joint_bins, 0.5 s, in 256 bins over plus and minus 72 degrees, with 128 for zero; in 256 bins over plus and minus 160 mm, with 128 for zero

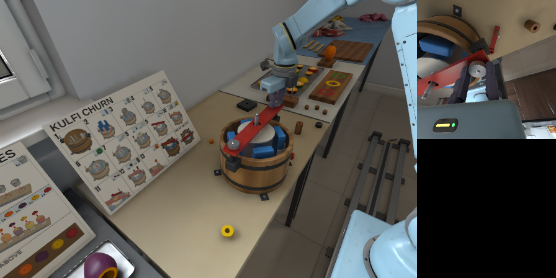R joints 19 26 -15 102 -9 63 141, 483 -243 200, 0 0 -100, -25 -97 0, 29. Torso joints 472. Base. Camera 243 393 564, 52 -59 -62, -78 -62 -6

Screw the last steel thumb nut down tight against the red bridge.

123 128 121 130 132 128 155 154 128 128 128 128
